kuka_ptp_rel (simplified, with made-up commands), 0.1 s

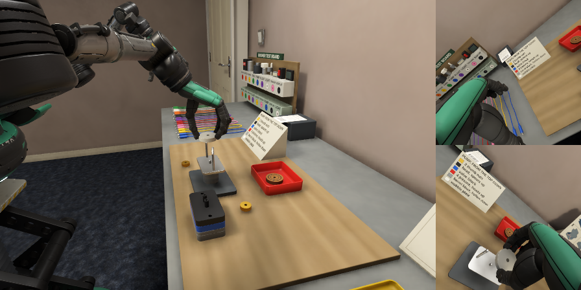R joints 122 21 -99 97 71 -76 77, 565 28 961, 0 0 -100, 100 4 0, 36, tips 14 19 124, 21 69 125, 4 72 125, -12 65 122, -28 67 109. L joints 97 78 -50 116 82 -91 35, 489 325 1067, 0 0 -100, -100 0 0, 96, tips 15 12 123, 21 -106 124, 4 -106 125, -12 -107 122, -28 -104 102. Torso joints 168. Camera 472 -537 1165, 19 90 -39, 98 -22 -3

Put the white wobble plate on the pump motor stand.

R: PTP_REL {A1 -0.83, A2 -0.20, A3 -0.46, A4 -0.02, A5 -0.95, A6 0.51, A7 0.52}
R: GRIP(21.2)
